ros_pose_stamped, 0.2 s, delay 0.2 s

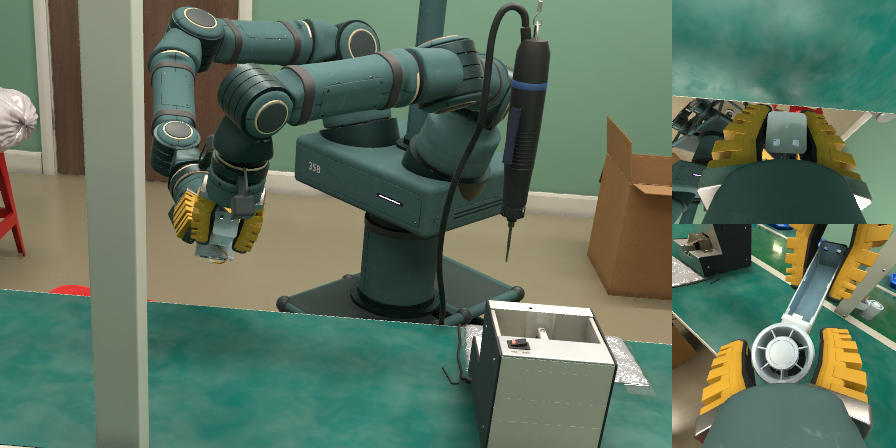R 664 226 124, 22 91 -36, 93 -7 37, 67. L 709 296 164, 1 -28 -96, 75 -63 19, 28. Camera 1327 1143 615, -64 -67 -38, -74 67 7
right_pose: {position: {x: 0.6636, y: 0.2257, z: 0.1238}, orientation: {x: -0.530, y: -0.632, z: -0.506, w: 0.253}}
right_gripper: {position: 0.0666}
left_pose: {position: {x: 0.7092, y: 0.2961, z: 0.1639}, orientation: {x: 0.902, y: 0.408, z: -0.056, w: 0.132}}
left_gripper: {position: 0.0276}

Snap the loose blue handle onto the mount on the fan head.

right_pose: {position: {x: 0.6645, y: 0.2254, z: 0.1245}, orientation: {x: -0.526, y: -0.635, z: -0.505, w: 0.253}}
right_gripper: {position: 0.0871}
left_pose: {position: {x: 0.7090, y: 0.2961, z: 0.1631}, orientation: {x: 0.901, y: 0.409, z: -0.057, w: 0.130}}
left_gripper: {position: 0.0164}
